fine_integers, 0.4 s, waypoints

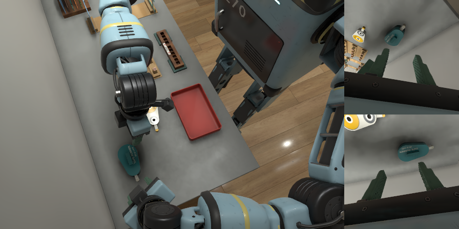R 494 56 163, 21 -3 -98, 12 99 0, 66. L 552 216 171, 4 -53 -85, 96 25 -11, 50. Base. Camera 530 330 856, -21 -34 -92, -85 53 0
49442,5647,16253,1700,29259,-244,6610,55204,21571,17064,16289,21744,-5904,4958,0,0,0

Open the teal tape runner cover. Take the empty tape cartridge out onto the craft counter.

54100,8546,9888,2026,28664,-279,6610,55879,18358,6054,19625,17025,-7122,4958,-10,0,0
